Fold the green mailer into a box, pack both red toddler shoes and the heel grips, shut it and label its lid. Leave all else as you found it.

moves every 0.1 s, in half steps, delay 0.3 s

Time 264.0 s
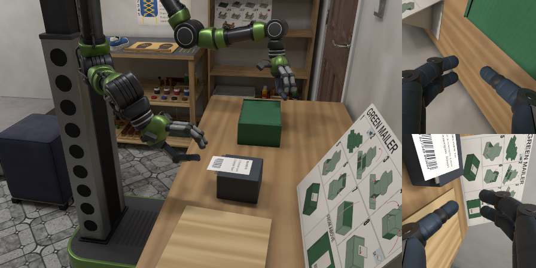C526 R495602447591535476534406491026t500478645i512521647m488522647e412572536 L573600548517565426487576564027t500523646i512479647m488479646e486559610

hold
B498504500
B491514500
B482527500
B475538500
B472541501
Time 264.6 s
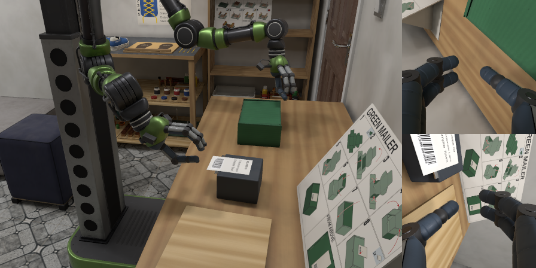C526 R494603448590535475534406490026t500478645i512521647m488522647e411572538 L572600549517566426487575564027t500523646i512479647m488479646e485559612

B475537501
B483526500
B493512500
hold
hold
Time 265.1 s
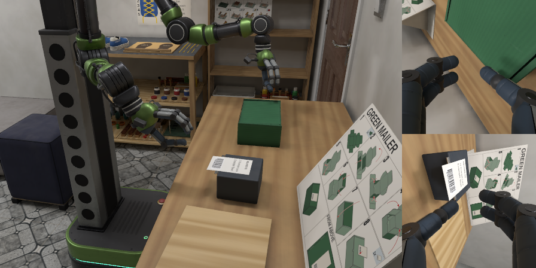C526 R484600471590534475533406491026t500478645i512521647m488522647e402572558 L562599573517564425488576563027t500523646i512479647m488479646e476559632

hold
hold
hold
hold
hold
